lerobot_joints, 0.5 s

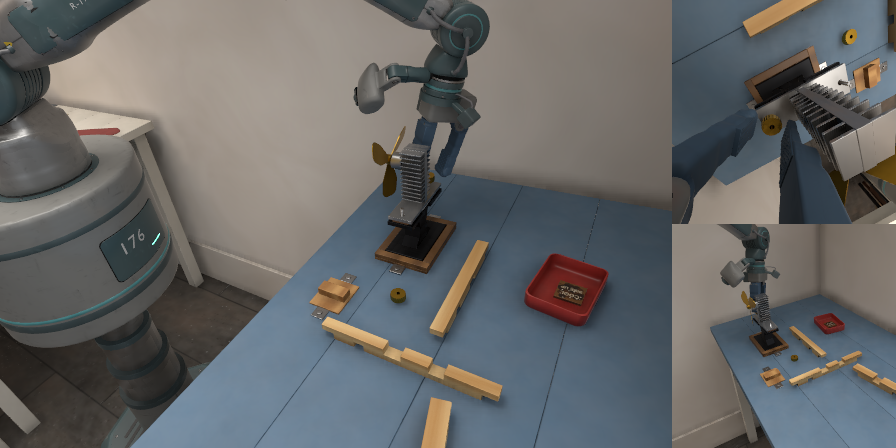R joints -19 63 60 0 71 -101, 655 212 934, -23 -7 -97, -84 -48 24, 34. Torso joints 278. Base. Camera 733 -509 1340, -28 77 -58, 96 25 -12
{"j1.pos": -18.7, "j2.pos": 63.4, "j3.pos": 59.7, "j4.pos": 0.3, "j5.pos": 70.6, "j6.pos": -100.9, "grip.pos": 38, "t1.pos": 277.7, "forward.pos": 0.0, "left.pos": 0.0, "turn_left.pos": 0.0}

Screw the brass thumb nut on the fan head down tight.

{"j1.pos": -21.8, "j2.pos": 62.2, "j3.pos": 63.9, "j4.pos": -11.6, "j5.pos": 64.1, "j6.pos": -147.4, "grip.pos": 38, "t1.pos": 277.7, "forward.pos": 0.1, "left.pos": 0.0, "turn_left.pos": 0.0}
